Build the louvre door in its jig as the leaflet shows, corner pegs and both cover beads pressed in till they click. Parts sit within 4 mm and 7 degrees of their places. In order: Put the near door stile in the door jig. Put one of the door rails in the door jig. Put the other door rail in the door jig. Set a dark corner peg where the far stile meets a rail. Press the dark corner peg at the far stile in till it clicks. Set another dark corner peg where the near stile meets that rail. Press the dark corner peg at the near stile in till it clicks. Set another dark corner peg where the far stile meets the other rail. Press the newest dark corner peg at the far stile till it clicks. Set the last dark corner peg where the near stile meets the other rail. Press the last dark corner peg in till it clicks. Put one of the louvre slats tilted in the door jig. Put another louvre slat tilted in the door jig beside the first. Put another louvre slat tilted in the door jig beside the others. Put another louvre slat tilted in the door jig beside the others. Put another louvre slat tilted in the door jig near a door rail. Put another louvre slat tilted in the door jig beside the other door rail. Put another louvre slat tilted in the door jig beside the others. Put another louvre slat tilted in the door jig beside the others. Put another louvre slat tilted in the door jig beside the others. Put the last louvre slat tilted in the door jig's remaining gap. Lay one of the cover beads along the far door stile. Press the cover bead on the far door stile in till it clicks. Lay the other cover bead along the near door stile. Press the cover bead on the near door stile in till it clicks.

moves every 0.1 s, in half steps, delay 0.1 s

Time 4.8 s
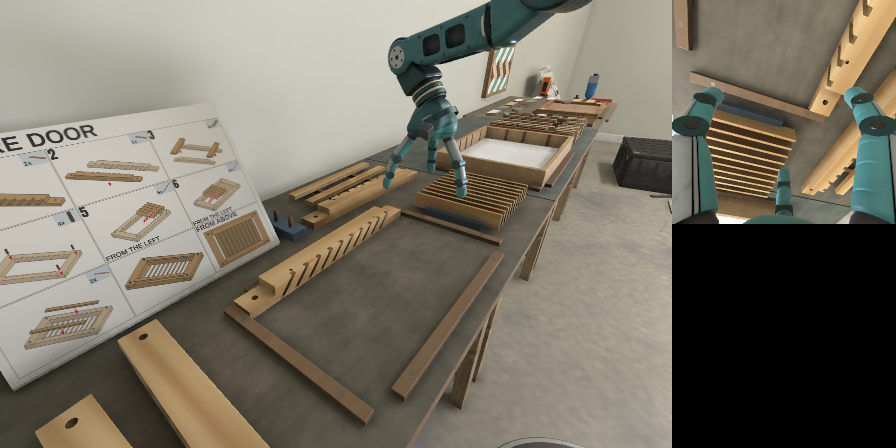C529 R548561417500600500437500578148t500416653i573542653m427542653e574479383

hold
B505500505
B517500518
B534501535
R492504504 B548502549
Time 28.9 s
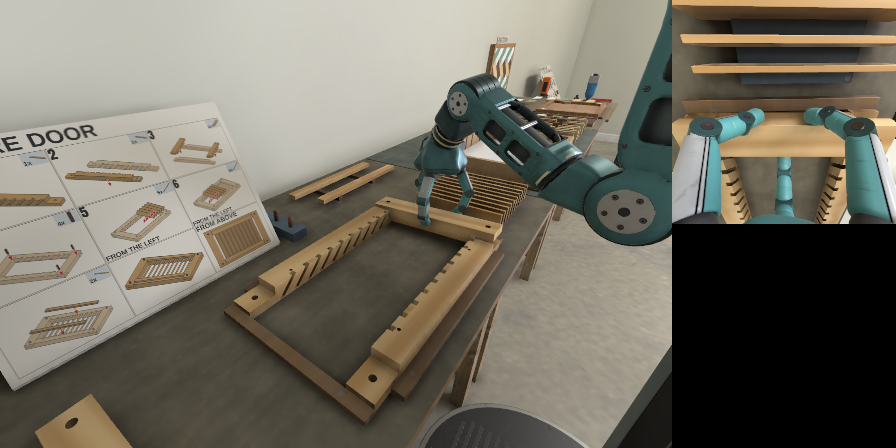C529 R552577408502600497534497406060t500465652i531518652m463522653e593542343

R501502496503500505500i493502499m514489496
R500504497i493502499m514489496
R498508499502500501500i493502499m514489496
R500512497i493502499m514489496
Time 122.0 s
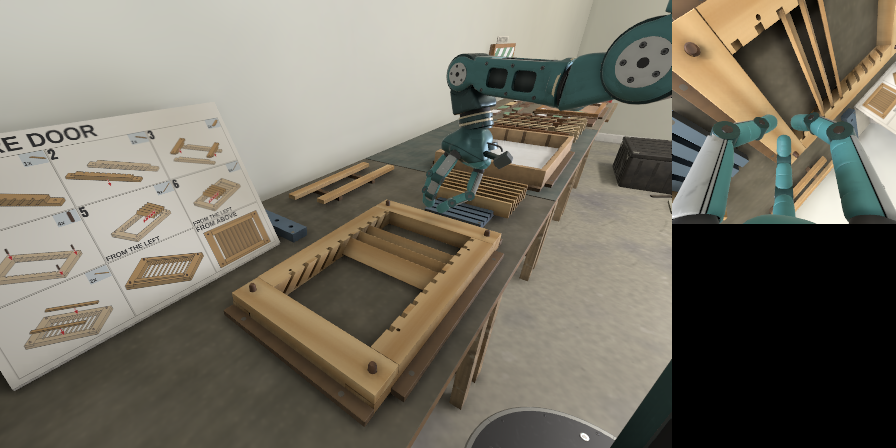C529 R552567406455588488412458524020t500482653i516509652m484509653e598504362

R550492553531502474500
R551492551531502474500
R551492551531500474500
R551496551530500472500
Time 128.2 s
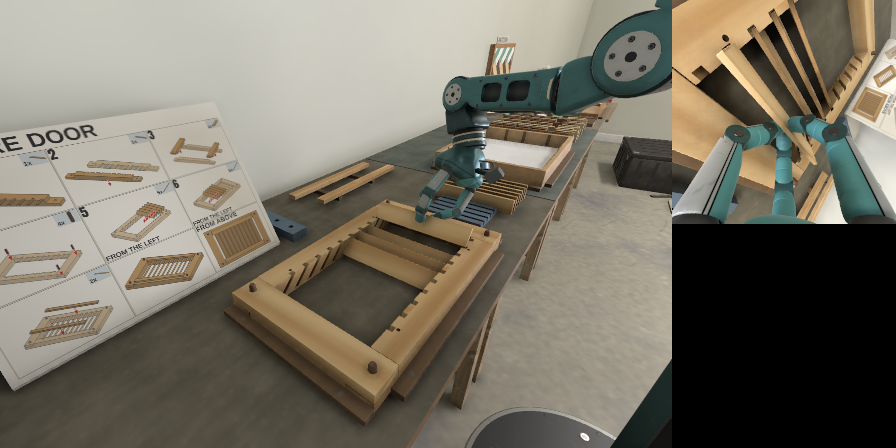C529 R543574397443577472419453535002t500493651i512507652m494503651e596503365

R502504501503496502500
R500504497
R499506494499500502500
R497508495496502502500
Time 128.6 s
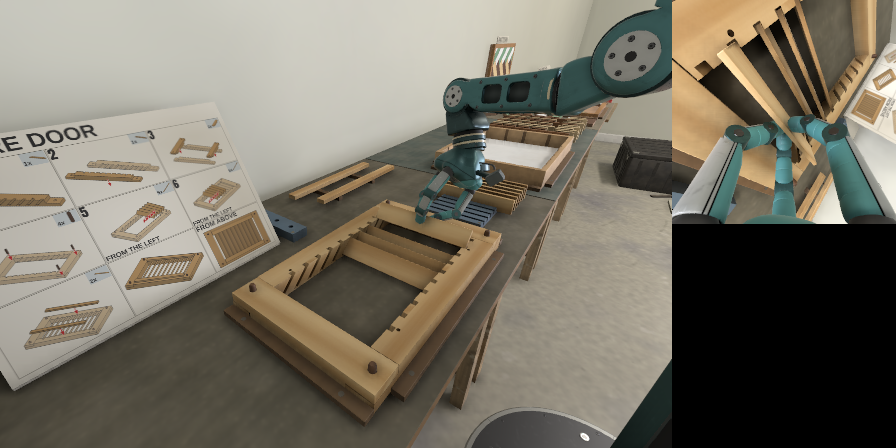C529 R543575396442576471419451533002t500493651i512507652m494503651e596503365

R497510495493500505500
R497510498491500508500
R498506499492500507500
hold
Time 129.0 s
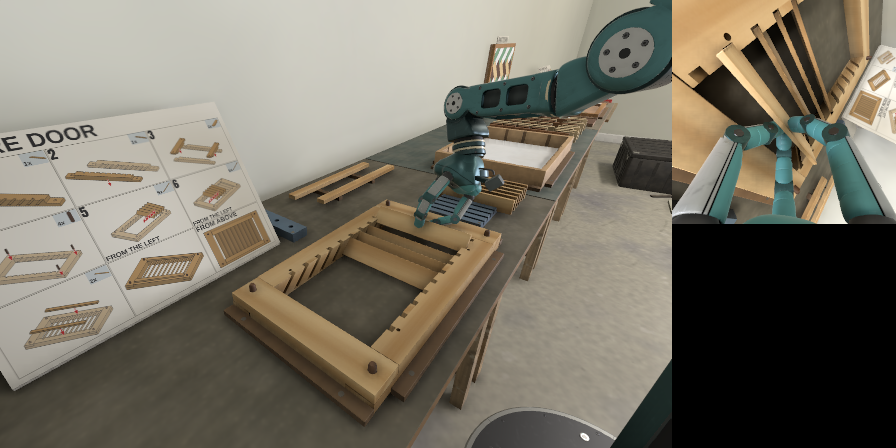C529 R543576396439572468422450536002t500493651i512507652m494503651e595502368

hold
hold
hold
hold
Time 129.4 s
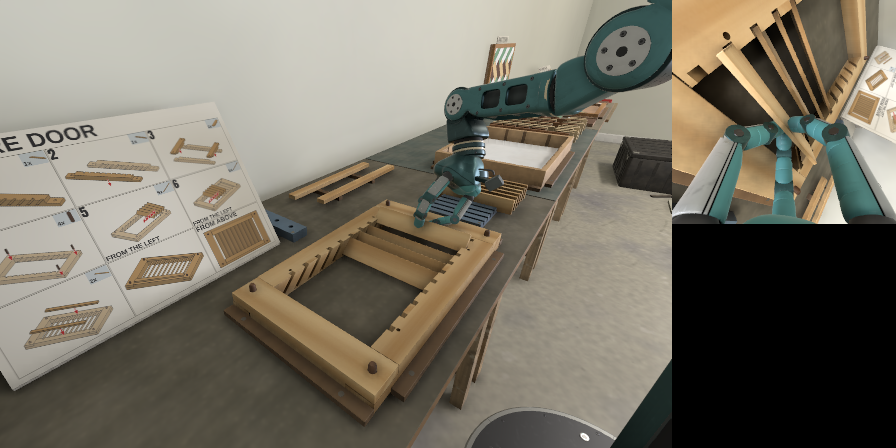C529 R543576396439572467422450536002t500493651i512507652m494503651e595501368

R500500497
hold
hold
hold
R498498499t500510494i483490490m515492490
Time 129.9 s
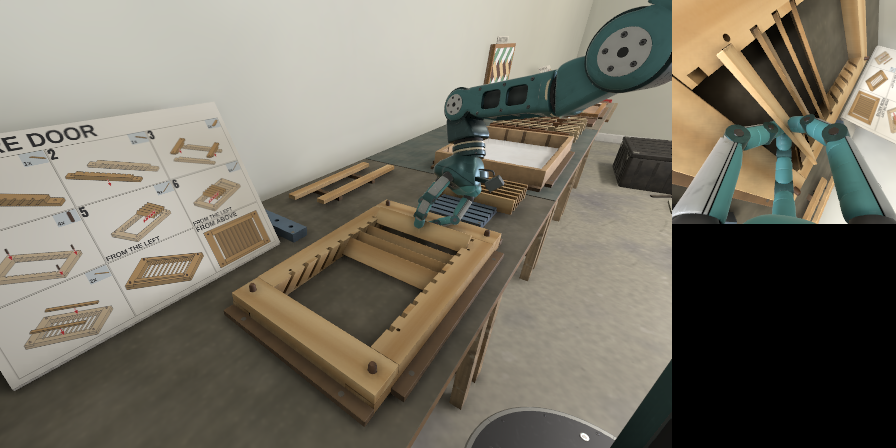C529 R543576395439572467422450536002t500493651i512507652m494503651e595502367

Rt500501498i491495495m505497495
R497496498t500492501i500500499m494503500
Rt500489501i504502500m490506501
Rt500489502m490506502
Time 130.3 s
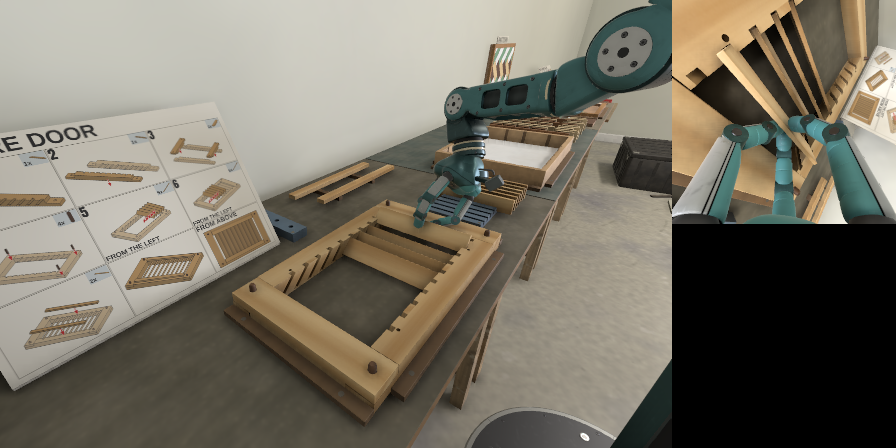C529 R542576395439572467422450536007t500489651i513507652m492505651e595502367

R500498497t500492502i504502501m491505502
Rt500497501i502501501m496502501
Rt500501500m500500499
Rm502499499
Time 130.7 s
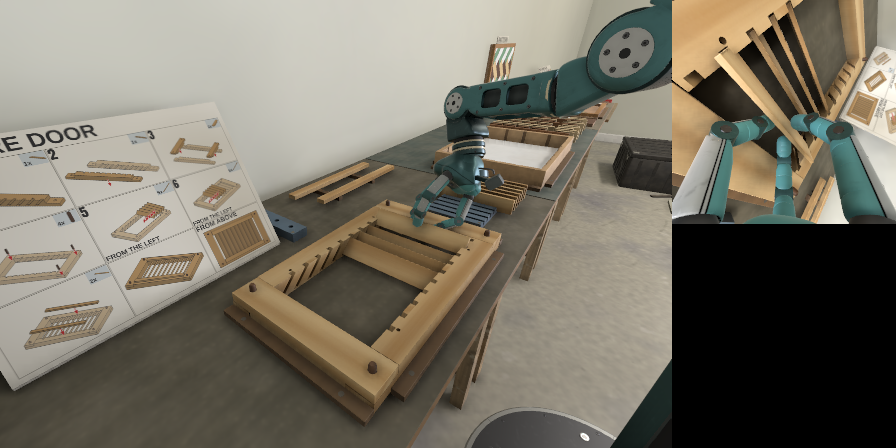C529 R542576395439572467422450536023t500480653i516509653m482510653e595502367

R502494504i499500500m502499500
R508484509
R513470518505500497500
R523456529515500491500
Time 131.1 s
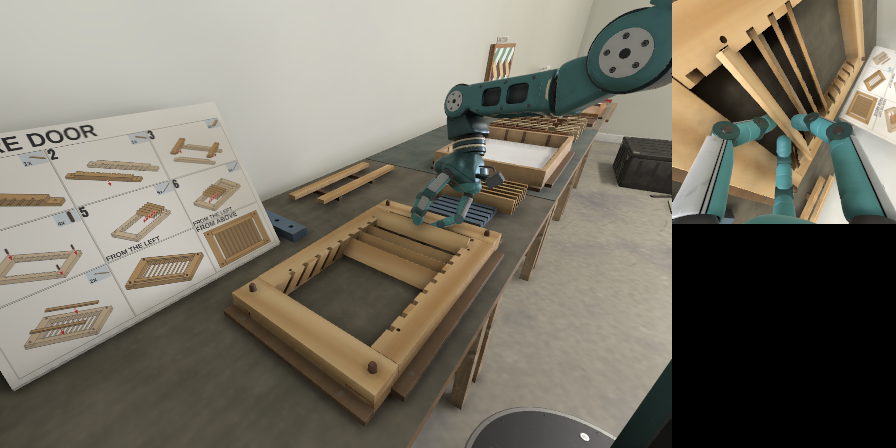C529 R543574396439572468422450536021t500481653i516509653m484509653e596502366

R530456539522500485500
R537468550528500481500
R542484554531500476500
R548492556533500475500
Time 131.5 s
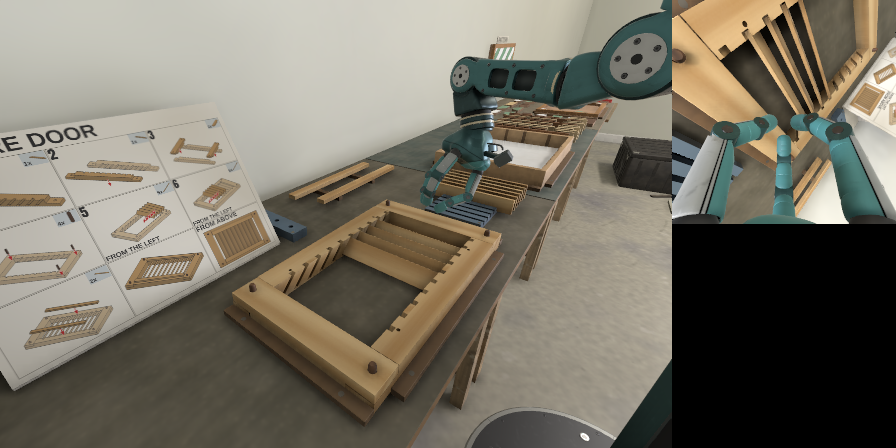C529 R550566405447583481416453528020t500482653i516509653m484509653e598504364

R550494555531500474500
R552494554531502474500
R553496552531502474500
R554498551532502472500
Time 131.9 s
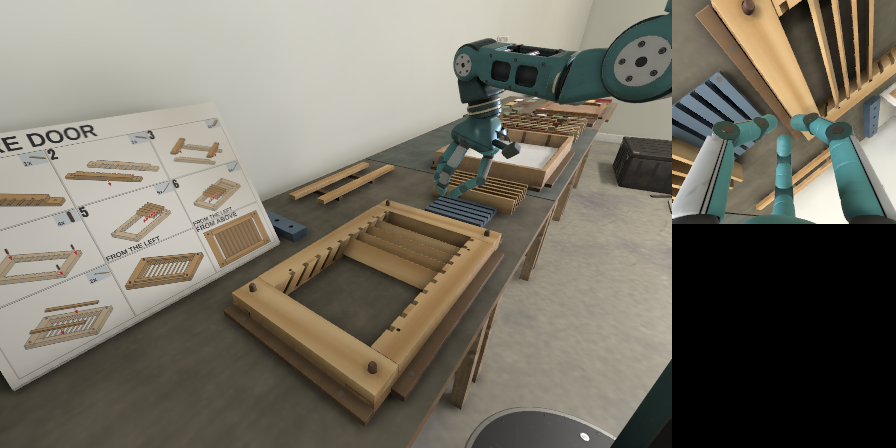C529 R561565417464593501409464519020t500482653i516509653m484509653e599504362

R556502552531500471500
R556508552531500471500
R554518551530502472500
R551528545530502475500
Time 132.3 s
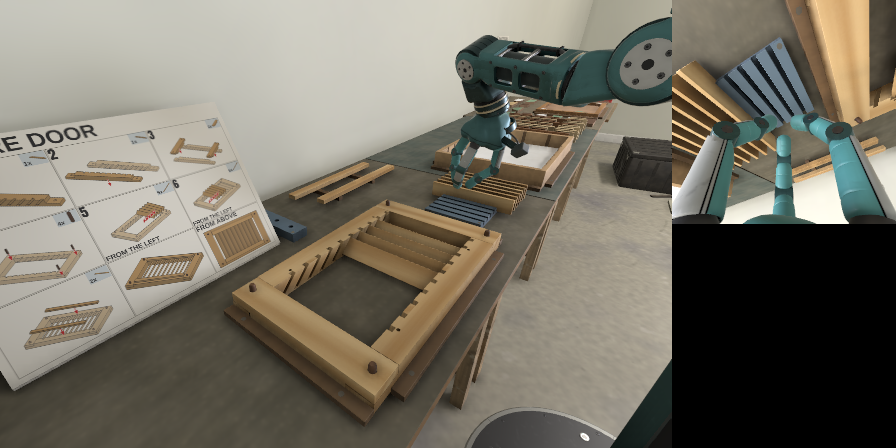C529 R573566428483596521403480513020t500482653i516509653m484509653e599505361

R543532536523502480500
R528528525517502485500
R516518515509500492500
hold
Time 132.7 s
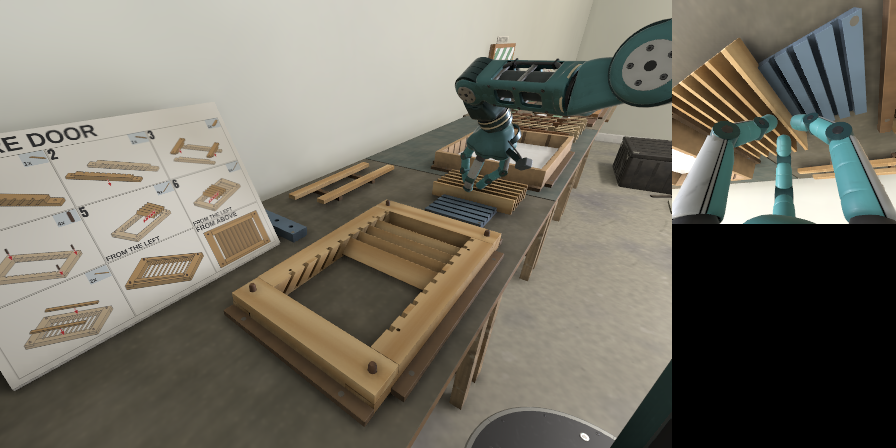C529 R581572436495593535401490512020t500482653i516509653m484509653e599505361

R502502501501500498500
hold
hold
hold
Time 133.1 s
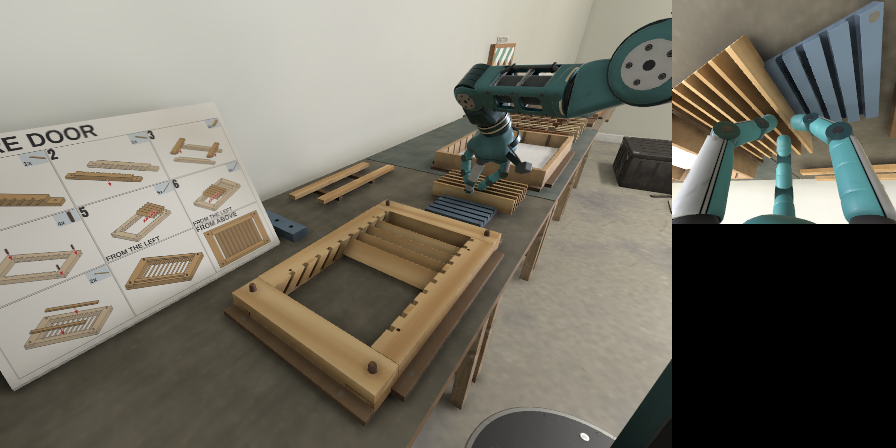C529 R582572436496593536401491512020t500482653i516509653m484509653e599505361

R500510500
R500518500t500503500i497498500m503498500
R500522500500502500500t500505500i495497500m505497500
R502520501t500505500
R502514501t500506500i495497500m505497500
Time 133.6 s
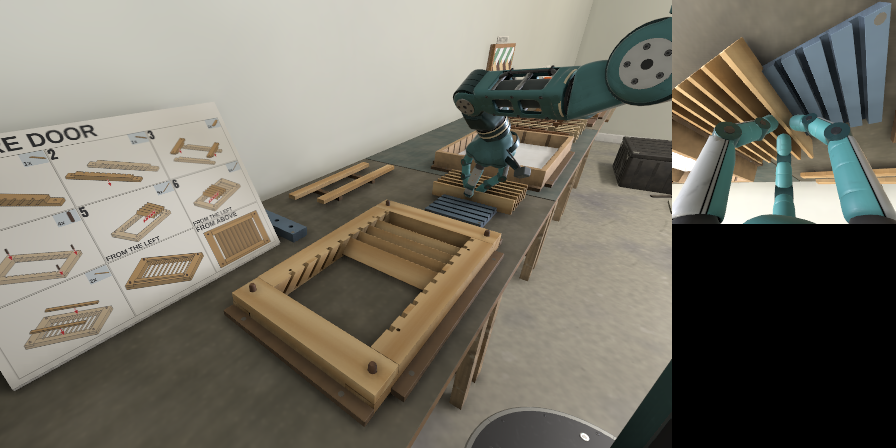C529 R582576436496593536401491513013t500485653i513507653m487507653e599504362

Rt500505500i499499500m501499500
Rt500506500i499500499m500500499
Rt500505497i490495495m508495495
Rt500509494i483490490m516491491
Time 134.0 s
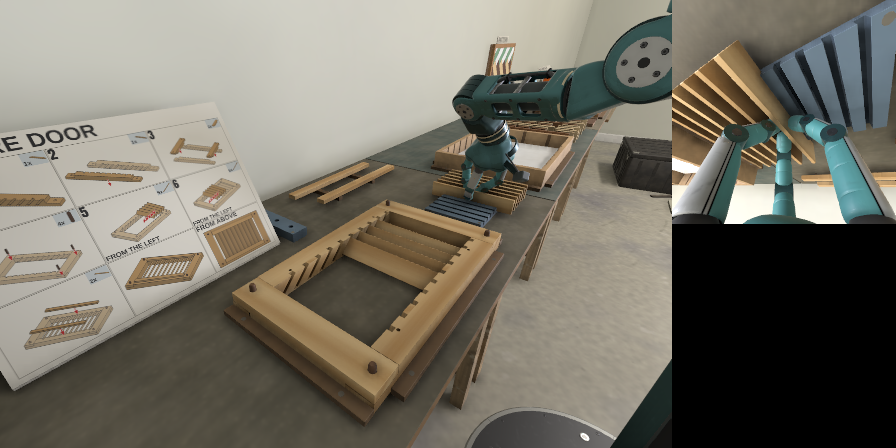C529 R582577436496593536401491513009t500490653i513508654m489507653e598504363

Rt500512491i477487485m520489487
R500500500501500498500i477487485m516492490
Ri479488487m515491490
hold
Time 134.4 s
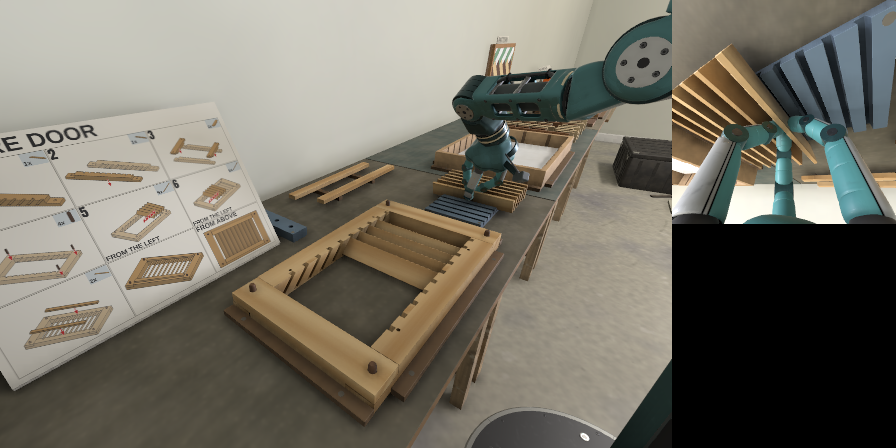C529 R582577436497593536401492513002t500493650i512507653m494503650e598504362

hold
R497486500
R492474497499500502500
R485462490496500505500
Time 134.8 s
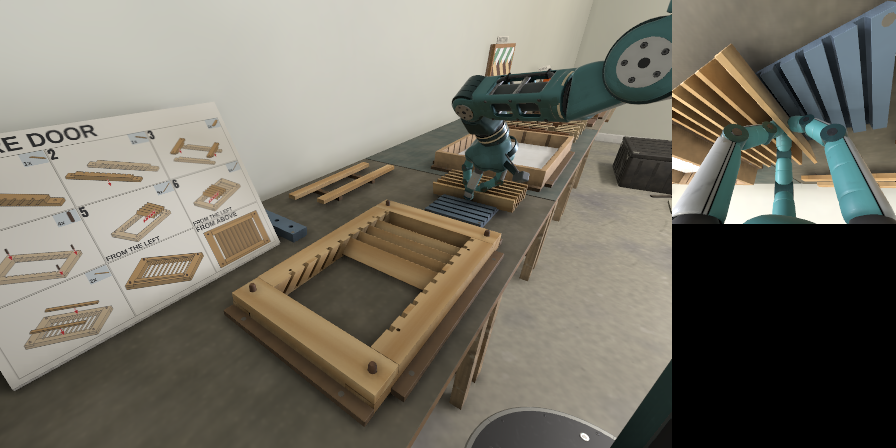C529 R582575436497593537401492513002t500493650i512507653m494503650e599504362

R475460480491498508500
R461468469485498516500
R450482457477498523500
R445488451472498526500
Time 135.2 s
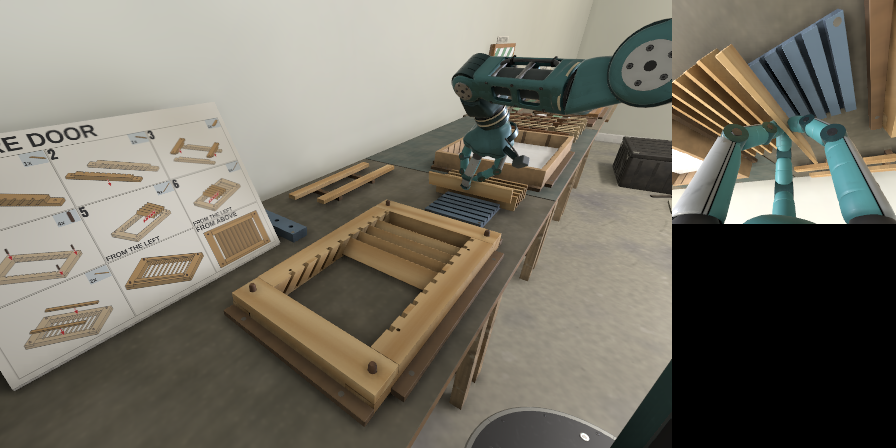C529 R575569431489595529402484513002t500493650i512507653m494503650e599505360

R443488450470498528500
R444490448471498530500
R444492448471498530500
R447494448469498529500
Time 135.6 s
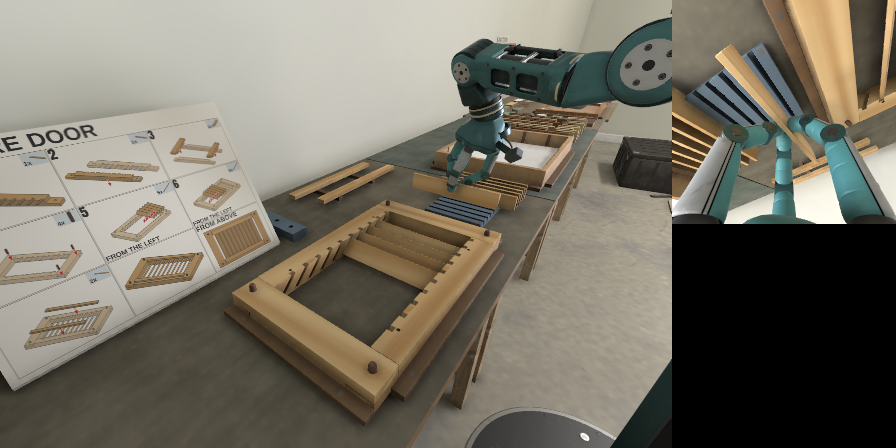C529 R563567420469595510407468517002t500493650i512507653m494503650e599505361

R447496448469498526500
R451500449467500525500
R456506447466500524500
R466516453468502521500
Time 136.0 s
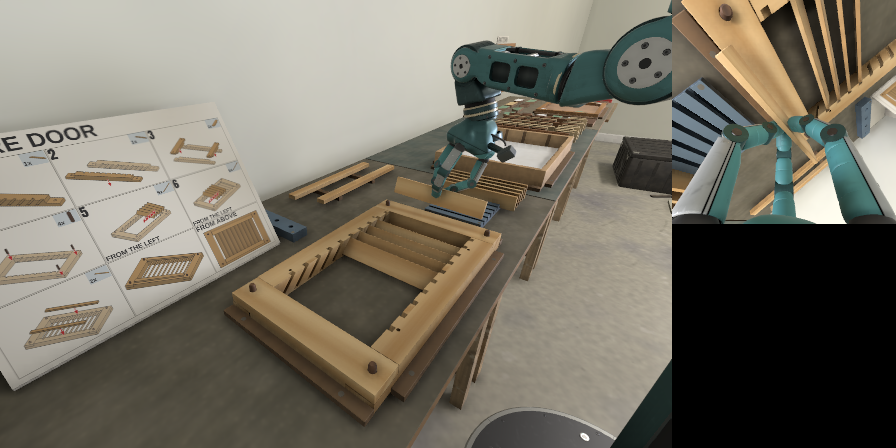C529 R553566410455589492413457523002t500493650i512507653m494503650e598504362

R477526461470502515500
R489528476477504510500
R497522488485502506500
R502514494493502502500
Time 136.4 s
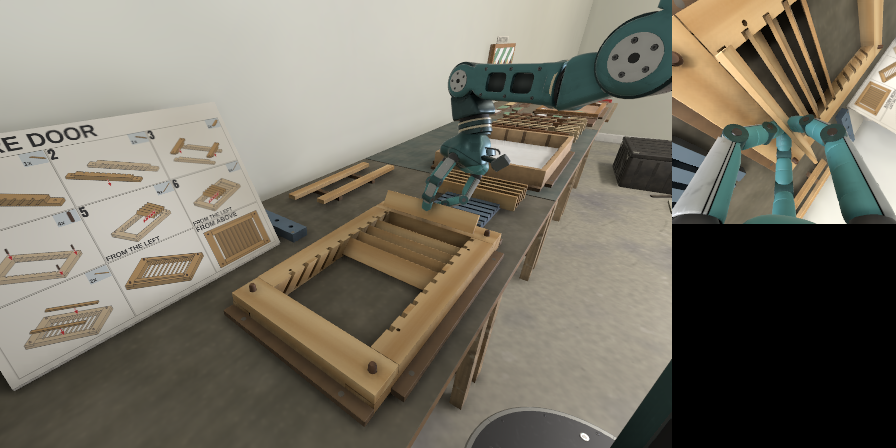C529 R547571401444579475419454535002t500493650i512507653m494503650e597503366

R501504498
R500500500500500500500
hold
R500500500
hold
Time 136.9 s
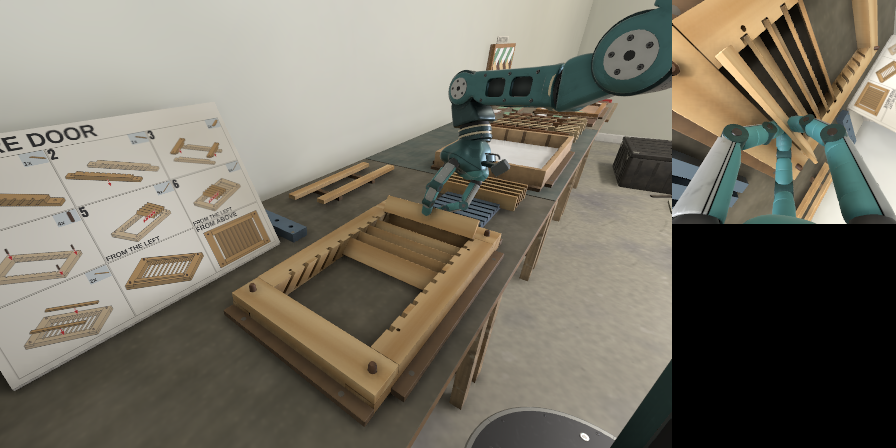C529 R547572401443578473419454536002t500493650i512507653m494503650e597502366

hold
R505508507493502505500
R510514510485504509500
R506512512488502508500
R501506508496498505500
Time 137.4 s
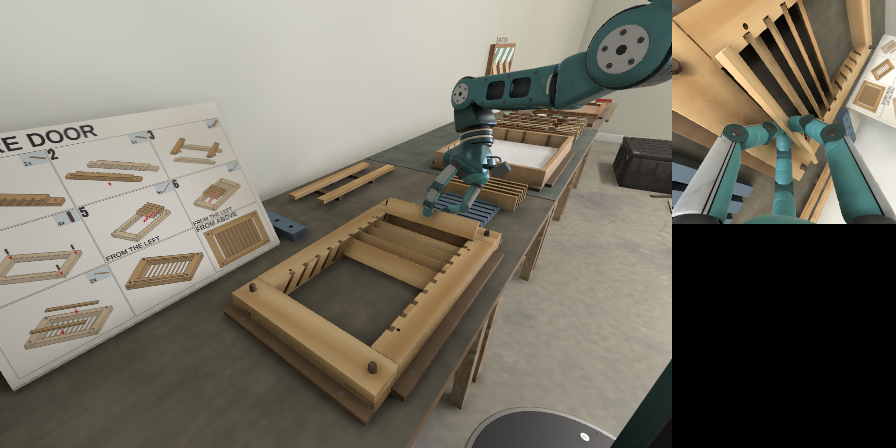C529 R548574402440573469422452540002t500493650i512507653m494503650e597500371

R499504504502496504500
R502504504503496502500
R503504500
R500504497
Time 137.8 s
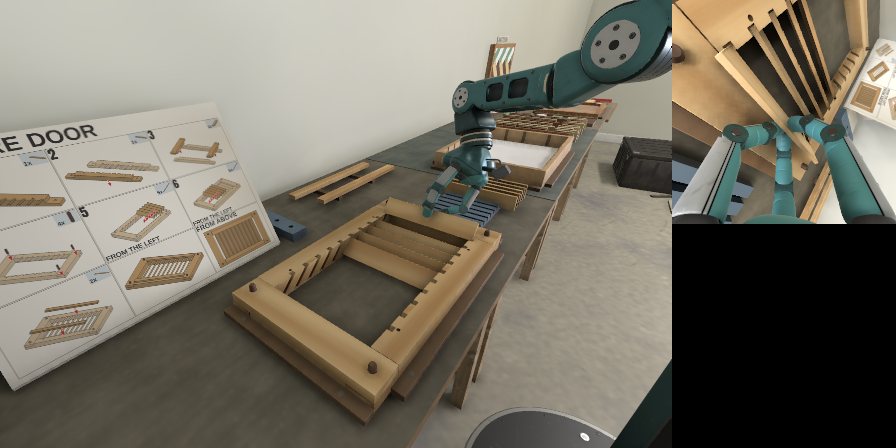C529 R548574403439572468422450537002t500493650i512507653m494503650e596500372

R499506494
R497506495
hold
R498502499
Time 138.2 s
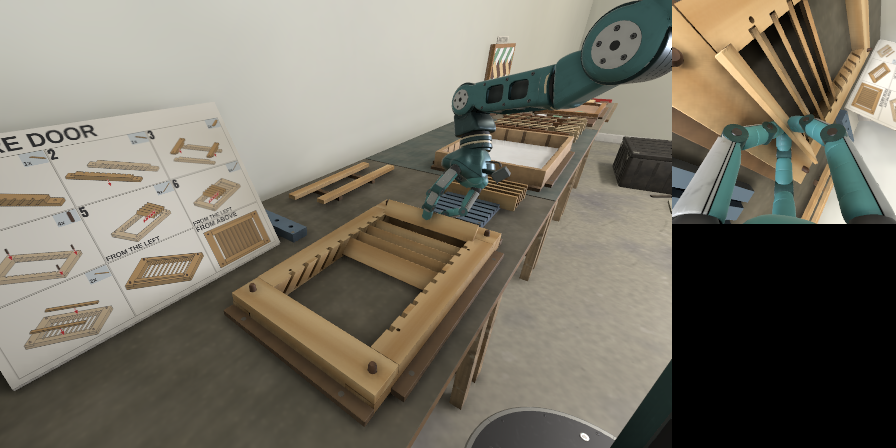C529 R548575402439573468422451537002t500493650i512507653m494503650e596500372

hold
hold
R498500499t500508495i481489488m512493491
R497498498t500501499i490494494m504498497
Rt500492502i500500498m494504501
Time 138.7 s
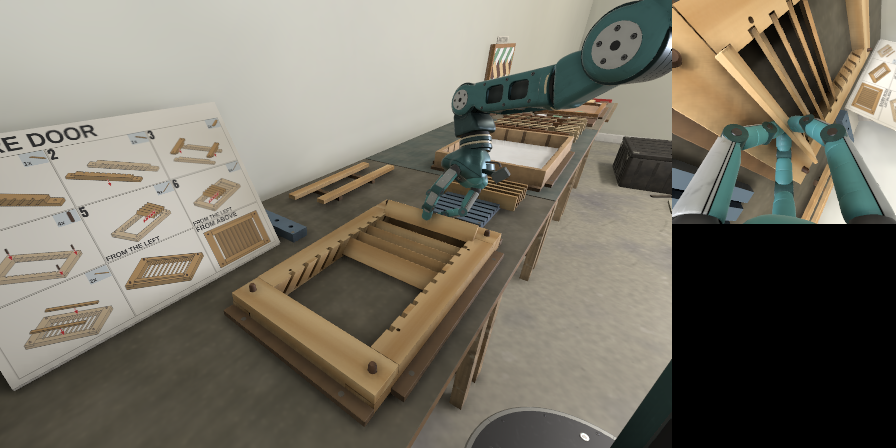C529 R548575402439573468422451538002t500492650i512507653m494503650e596500372

R497498498t500489502i504502499m490506502
Rt500488503m489506503
Rt500489503i503502500
Rt500489504m498501501
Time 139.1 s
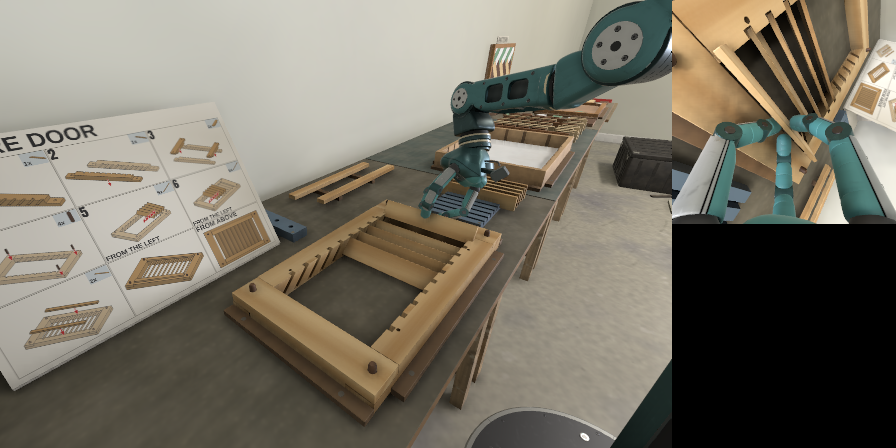C529 R547574402439573468422450537017t500487650i516509652m484509652e596500371

R502502497500500500500t500489504i501500500
Rt500488504
Rt500488504
R502502497t500488505
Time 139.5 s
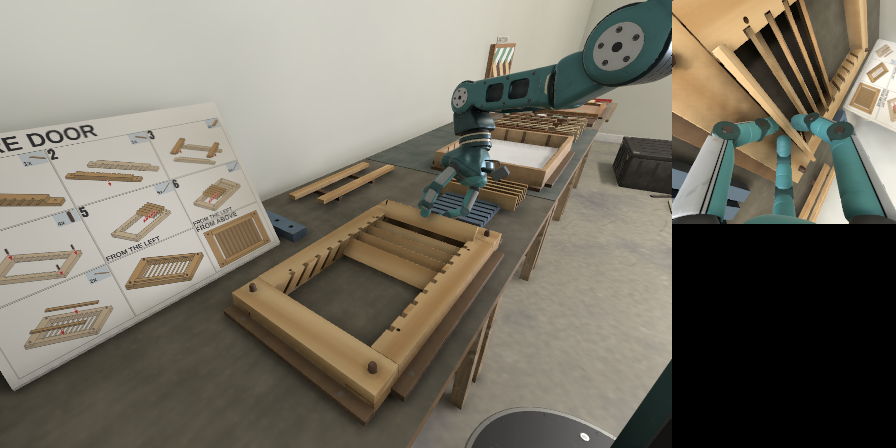C529 R547574402439572469422450537018t500485650i516509652m484509653e596500371

R506494502t500487505
R513484510501500498500
R524472524509500492500
R534464537517500485500
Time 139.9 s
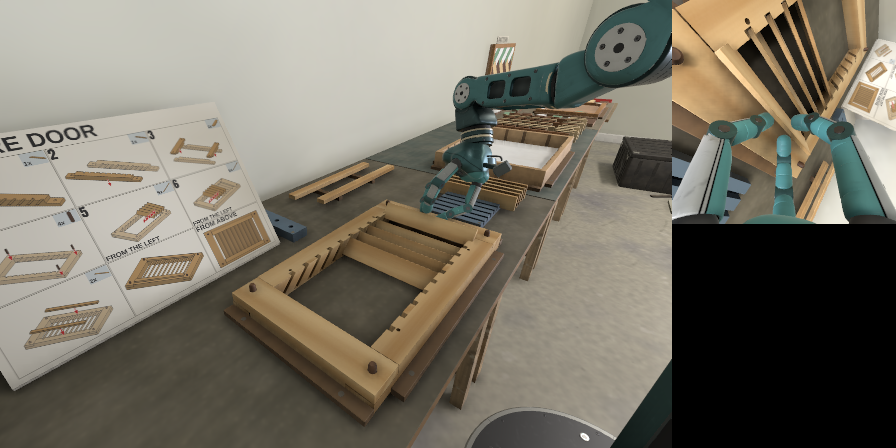C529 R550571404440574470421451536026t500473655i516509652m484509653e598501370

R541468548525500479500t500505499
R546476552529498477500t500509498
R547484553531498474500
R547490550531500474500t500505498
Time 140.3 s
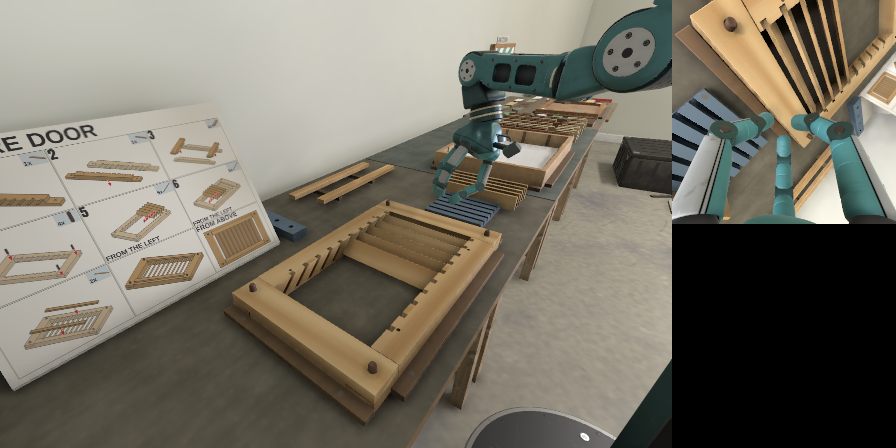C529 R560566415453587486413458527022t500480654i516509652m484509653e599502368

R547494550531500474500
R547496550531500474500
R547498550531500474500
R549502547531500474500
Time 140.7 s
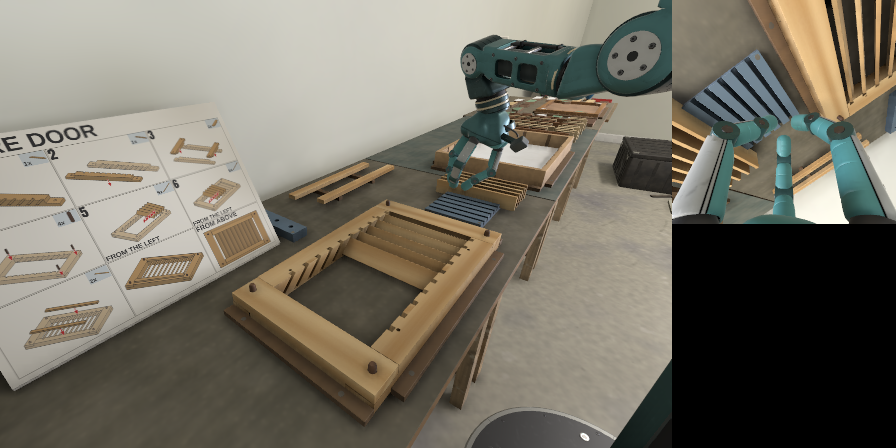C529 R570565426470595506407470519020t500482652i516509652m484509653e599503366

R549508547531500474500
R548514546531500474500
R545524543530500475500
R541532538527500478500
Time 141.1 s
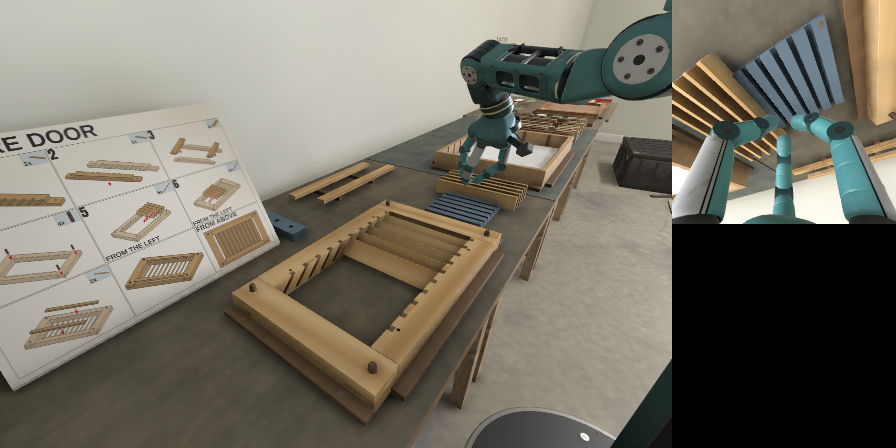C529 R580568436488596526402484514020t500482652i516509652m484509653e600504364

R532530528521500483500
R519524518513500490500
R509512507507500495500
R503504502
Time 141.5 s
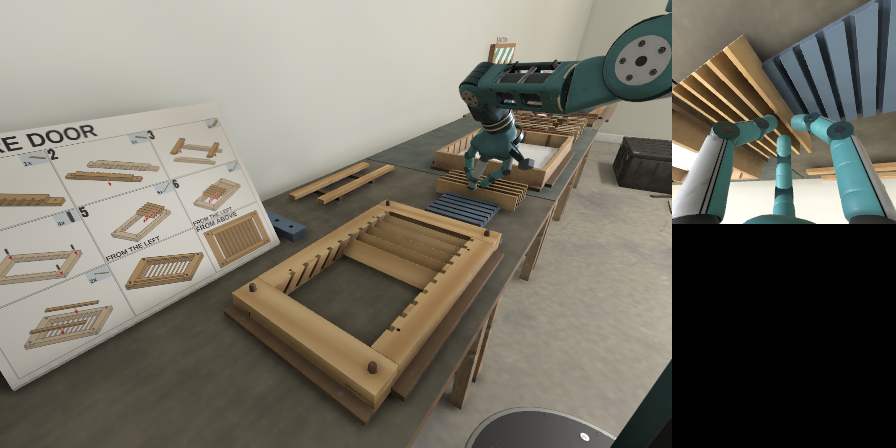C529 R585573440496593536401491512020t500482652i516509652m484509653e600504364

hold
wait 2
R500508500
R502516501t500502500i498499500m503498500
R502522501t500504500i496498500m505497500
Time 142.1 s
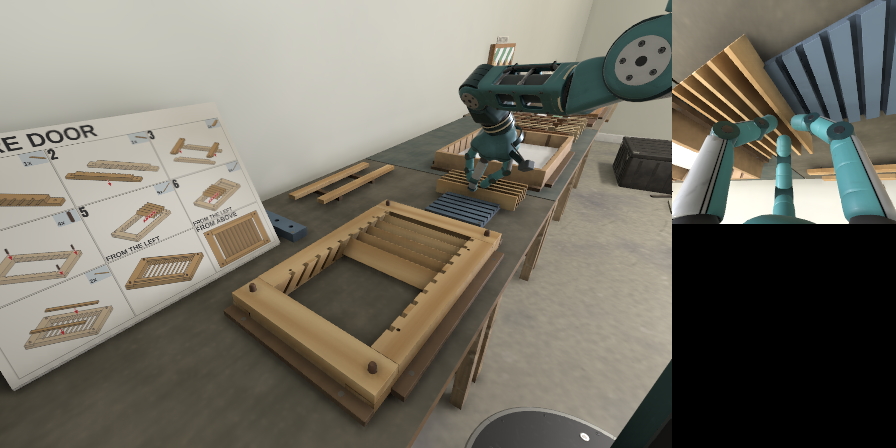C529 R586574440496593536401491512020t500482652i516509652m484509653e599504364

R502520501t500504500
R500512500501500498500t500504500i496498500m505497499
Rt500504500i498499500m505497499
Rt500504500i501500500m505497500
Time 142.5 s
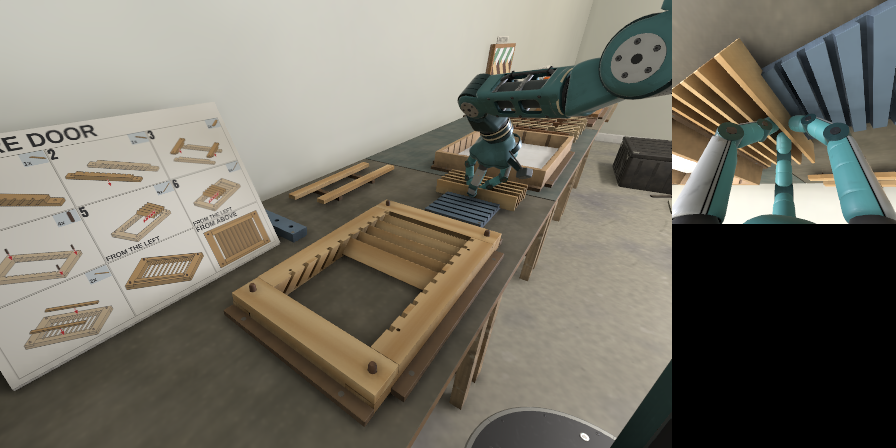C529 R586577441496593537401491512011t500487652i513508653m489506653e599503365

Rt500504500m505497500
Rt500505500m505497499
Rt500505500m505497499
Rt500501500i498499499m502499499
